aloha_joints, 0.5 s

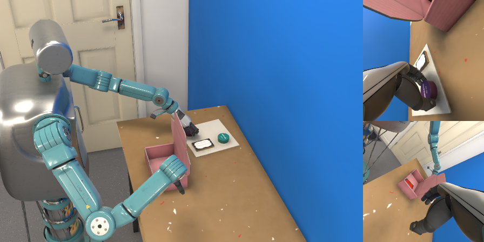R joints 26 40 0 108 80 -93 -66, 454 -282 1008, 30 5 -95, 8 99 8, 62, tips 15 8 124, 21 85 125, 4 85 125. L joints 51 30 -57 63 56 -34 -45, 633 224 828, 41 24 -88, -51 86 0, 49, tips 15 -14 125, 21 -77 125, 4 -78 125. Torso joints 357. Base. Camera 146 -1442 2183, 21 77 -60, 97 -26 0
[0.887, 0.521, -0.996, 1.098, 0.981, -0.590, -0.792, 0.51, 0.015, -0.014, 0.125, 0.021, -0.077, 0.125, 0.004, -0.078, 0.125, 0.458, 0.697, -0.001, 1.880, 1.393, -1.615, -1.151, 0.64, 0.015, 0.008, 0.124, 0.021, 0.085, 0.125, 0.004, 0.085, 0.125, 0.357, 0.000, 0.000, 0.000]

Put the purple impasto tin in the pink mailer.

[0.911, 0.556, -0.982, 1.180, 0.960, -0.658, -0.739, 0.33, 0.017, -0.031, 0.122, 0.021, -0.065, 0.124, 0.004, -0.070, 0.124, 0.458, 0.697, -0.001, 1.880, 1.393, -1.615, -1.151, 0.65, 0.015, 0.008, 0.124, 0.021, 0.085, 0.125, 0.004, 0.085, 0.125, 0.357, 0.000, 0.000, 0.000]
